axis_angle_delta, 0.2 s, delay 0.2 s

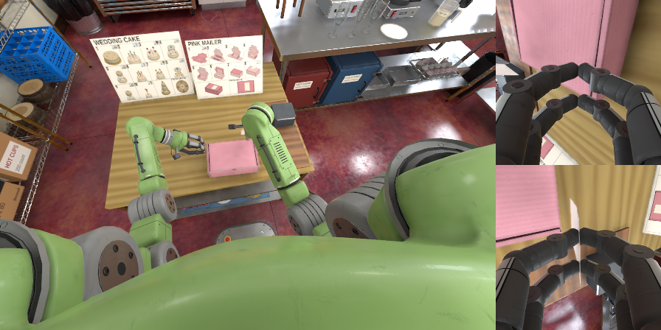R 550 -94 984, 49 -4 -87, 87 -5 50, 0, tips 18 -4 145, 18 7 146, -18 6 146, -18 -5 145. L 540 137 906, -1 -67 -74, 1 74 -67, 0, tips 18 6 146, 18 -7 146, -18 -6 146, -18 6 146. Base. Camera 115 12 1600, 40 -9 -91, -19 -98 2

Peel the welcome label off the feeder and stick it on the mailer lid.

right position: -3.7 7.0 -3.2; rotation: -0.03 -1.00 -0.01 11.5; thumb: 0.0 0.9 -0.4; index: 0.0 -1.7 -0.9; middle: 0.0 -1.9 -1.1; ring: 0.0 1.4 -0.6
left position: 0.0 0.0 0.0; thumb: 0.0 -0.2 -0.1; index: 0.0 0.4 -0.1; middle: 0.0 0.4 -0.2; ring: 0.0 -0.4 -0.2
base: 0.0 0.0 0.0
